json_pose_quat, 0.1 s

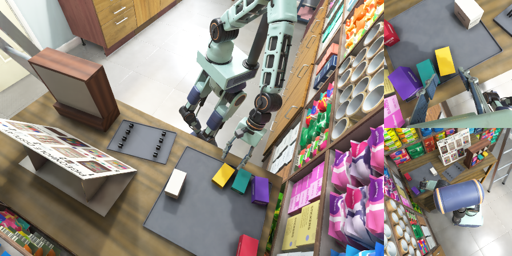R 294 492 930, 36 13 -93, 34 -94 0, 62. Base. Camera 669 684 1656, -35 -46 -82, -85 52 7
{"arm": {"position": [0.294, 0.492, 0.930], "rotation": [0.034, -0.967, -0.167, -0.190], "gripper": 0.062}, "base": [0.000, 0.000, 0.000]}

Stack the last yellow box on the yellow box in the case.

{"arm": {"position": [0.301, 0.494, 0.911], "rotation": [0.035, -0.967, -0.168, -0.190]}}
